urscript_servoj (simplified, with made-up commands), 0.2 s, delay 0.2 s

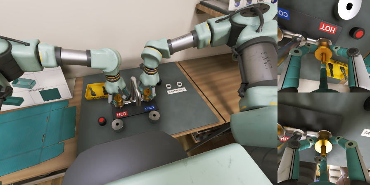R joints 108 34 -121 112 -103 77 -20, 455 -162 980, -2 3 -100, -34 -94 -2, 38, tips 0 -27 146, 23 13 146, -24 13 145. L joints 100 12 -107 100 122 -87 68, 454 0 981, 0 0 -100, -73 68 0, 38, tips 0 26 145, 23 -14 146, -24 -15 146. Torso joints 417. Base. Head -14 51. Camera 101 -20 1446, 61 -16 -78, -25 -97 0
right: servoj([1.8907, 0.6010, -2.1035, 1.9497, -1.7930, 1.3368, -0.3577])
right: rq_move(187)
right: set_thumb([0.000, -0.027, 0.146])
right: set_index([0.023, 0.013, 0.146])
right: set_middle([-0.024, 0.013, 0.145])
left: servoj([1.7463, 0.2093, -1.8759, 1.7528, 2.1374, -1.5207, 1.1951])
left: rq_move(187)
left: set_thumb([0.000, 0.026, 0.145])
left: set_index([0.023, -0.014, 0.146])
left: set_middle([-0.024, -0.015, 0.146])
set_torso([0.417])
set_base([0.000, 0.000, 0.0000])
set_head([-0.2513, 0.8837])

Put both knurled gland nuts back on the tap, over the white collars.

right: servoj([1.8629, 0.6138, -2.0679, 1.9461, -1.8181, 1.3691, 0.0778])
right: rq_move(213)
right: set_thumb([0.000, 0.003, 0.129])
right: set_index([-0.013, -0.009, 0.120])
right: set_middle([0.012, -0.006, 0.121])
left: servoj([1.6877, 0.2264, -1.8015, 1.7534, 2.1262, -1.6129, 0.7899])
left: rq_move(214)
left: set_thumb([0.000, -0.002, 0.131])
left: set_index([-0.014, 0.005, 0.122])
left: set_middle([0.013, 0.006, 0.120])
set_head([-0.2492, 0.8834])
